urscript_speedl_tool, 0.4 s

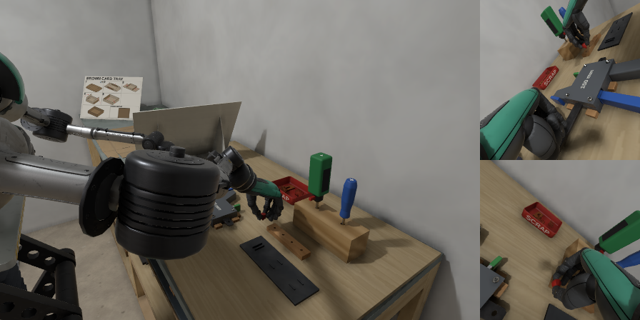R 62 438 635, 6 100 4, 84 -8 54, 7, tips 13 38 124, 22 61 126, 4 59 124, -13 56 122, -28 57 110. L -130 466 819, 27 96 -2, -96 27 10, 0, tips 21 -44 80, 17 -48 125, 7 -43 74, -10 -40 66, -23 -38 59. Base. Camera 508, 0 40 92, 100 0 0

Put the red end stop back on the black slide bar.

speedl(in_tool([0.102, -0.115, -0.009, 0.00, 0.00, 0.00]), a=5) # right
rq_move(255) # right
set_thumb([0.003, -0.003, 0.003]) # right
set_index([0.000, 0.000, 0.000]) # right
set_middle([0.000, 0.000, 0.000]) # right
set_ring([0.000, 0.000, 0.000]) # right
set_little([0.000, 0.000, 0.000]) # right
speedl(in_tool([0.000, 0.000, 0.000, 0.00, 0.00, 0.00]), a=5) # left
rq_move(255) # left
set_thumb([0.000, 0.000, 0.000]) # left
set_index([0.000, 0.000, 0.000]) # left
set_middle([0.000, 0.000, 0.000]) # left
set_ring([0.000, 0.000, 0.000]) # left
set_little([0.000, 0.000, 0.000]) # left
set_base([0.000, 0.000, 0.000])
